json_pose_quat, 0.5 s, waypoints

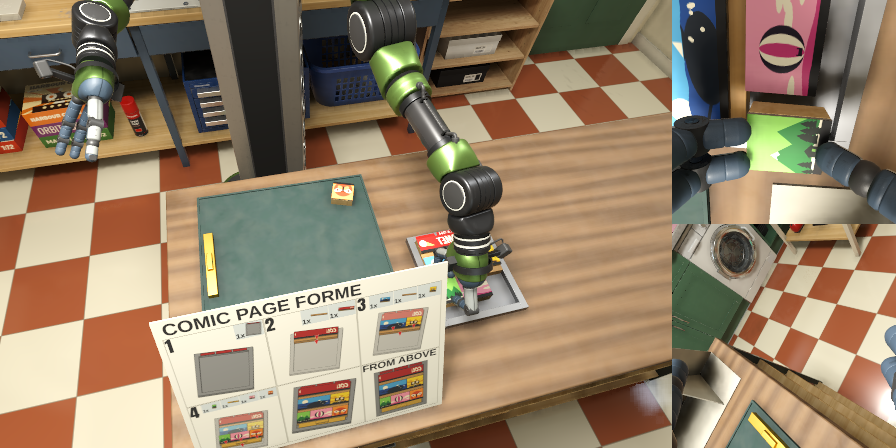R 473 -212 256, 81 -18 -56, -51 -69 -51, 126, tips 0 -75 146, 12 74 147, -12 74 147. L 610 467 52, 1 0 -100, 97 26 0, 38, tips 0 27 129, 12 -27 131, -12 -27 131. Base. Camera 966 219 794, -56 2 -83, -2 100 4
{"right": {"position": [0.473, -0.212, 0.256], "rotation": [0.105, -0.799, 0.376, -0.458], "gripper": 0.126, "thumb": [0.000, -0.075, 0.146], "index": [0.012, 0.074, 0.147], "middle": [-0.012, 0.074, 0.147]}, "left": {"position": [0.610, 0.467, 0.052], "rotation": [0.003, 0.609, 0.793, 0.000], "gripper": 0.038, "thumb": [0.000, 0.027, 0.129], "index": [0.012, -0.027, 0.131], "middle": [-0.012, -0.027, 0.131]}, "base": [0.000, 0.000, 0.000]}

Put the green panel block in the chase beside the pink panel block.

{"right": {"position": [0.472, -0.212, 0.256]}, "left": {"position": [0.608, 0.466, 0.047], "rotation": [0.001, 0.605, 0.796, 0.006], "gripper": 0.023, "thumb": [0.000, 0.017, 0.124], "index": [0.012, -0.020, 0.128], "middle": [-0.012, -0.020, 0.128]}}
